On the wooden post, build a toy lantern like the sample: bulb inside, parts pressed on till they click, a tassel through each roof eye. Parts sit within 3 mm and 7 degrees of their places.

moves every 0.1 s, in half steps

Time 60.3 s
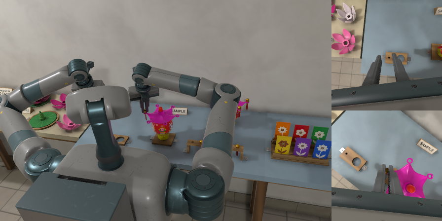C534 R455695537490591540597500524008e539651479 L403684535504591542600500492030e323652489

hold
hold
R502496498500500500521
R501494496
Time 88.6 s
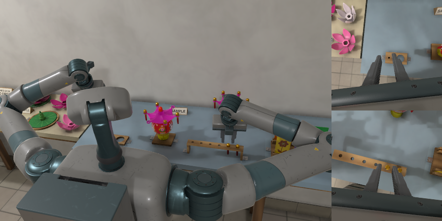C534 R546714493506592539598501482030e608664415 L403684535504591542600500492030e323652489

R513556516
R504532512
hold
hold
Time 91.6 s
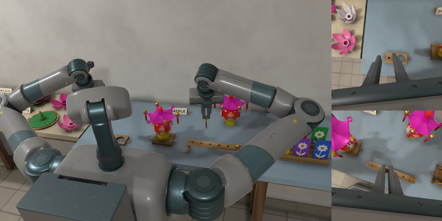C534 R521684502503592539600499494008e593646441 L403684535504591542600500492030e323652489

R370454532500482502500
R368460532502482502500
R368466532500482502500
R366472533502482500500
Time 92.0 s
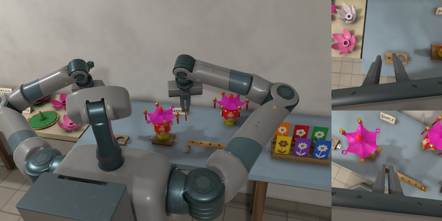C534 R499677507499592540600500504008e577640456 L403684535504591542600500492030e323652489

R366480533500482500500
R364486533502482500500
R366496533502484502500
R370506532502486502500
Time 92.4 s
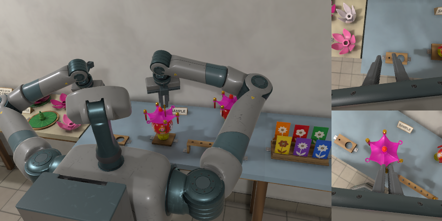C534 R477674513495592539599499514008e559637468 L403684535504591542600500492030e323652489

R387518527502490502500
R412528521500492502500
R443532514
R471528507
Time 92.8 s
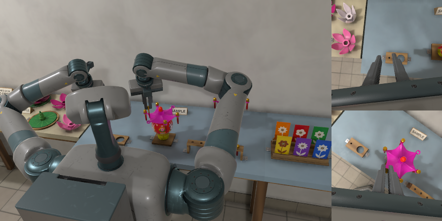C534 R461678517493592539598500519008e546638475 L402684535504591542600500492030e323652489

R490520500
hold
hold
hold
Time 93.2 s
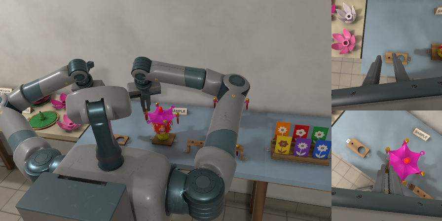C534 R459681517492592539598500519008e545640475 L403684535504591542600500492030e323652489

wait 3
R504498497
R506498497
Re504494497
hold
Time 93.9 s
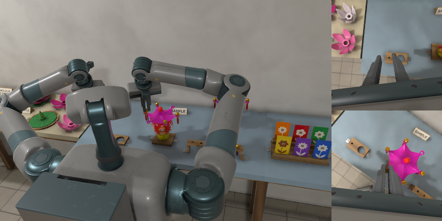C534 R460681517492592539598500519008e546640475 L403684535504591542600500492030e323652489

hold
hold
R500504498
R500514500
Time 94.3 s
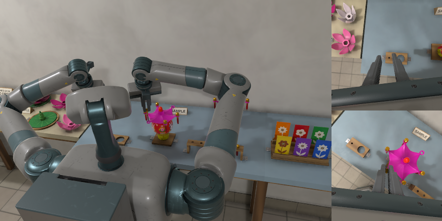C534 R460681517492592539598500519008e546639475 L403684535504591542600500492030e323652489

R500524500
R502534498
R502548498
R502558498
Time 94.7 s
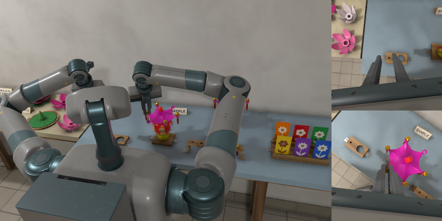C534 R460687518492592539598500519008e546643475 L403684535504591542600500492030e323652489

R502556498
R502544498
R502526498
hold
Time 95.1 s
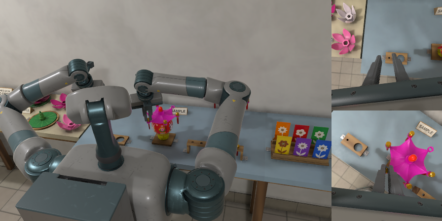C534 R460695518492592539598500519008e547648476 L403684535504591542600500492030e323652489

hold
hold
hold
R501488496
R501478496
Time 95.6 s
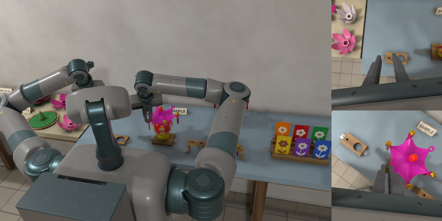C534 R460695518492592539598500519008e547648476 L403684535504591542600500492030e323652489

R501462496
R502450498
R502444498
R502442498
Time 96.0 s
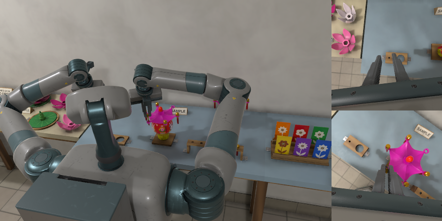C534 R460687518492592539598500519008e546644476 L403684535504591542600500492030e323652489

R500448498
R501458496
R502474498
hold
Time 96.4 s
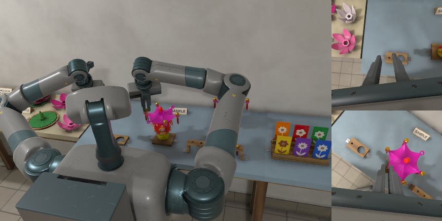C534 R460681517492592539598500519008e546639475 L403684535504591542600500492030e323652489

hold
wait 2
R502506498
R502514498
R502526498
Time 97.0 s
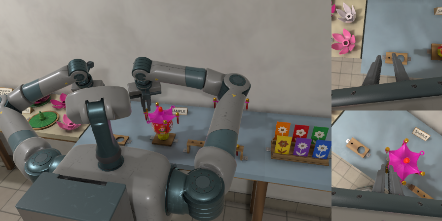C534 R460682518492592539598500519008e546640475 L403684535504591542600500492030e323652489

R502534498
R502548498
R502558498
R501556496
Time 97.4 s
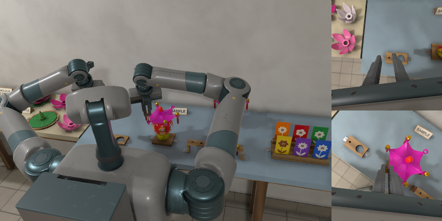C534 R460689518493592539598500519008e546644476 L403684535504591542600500492030e323652489

R501544496
R502526498
hold
hold
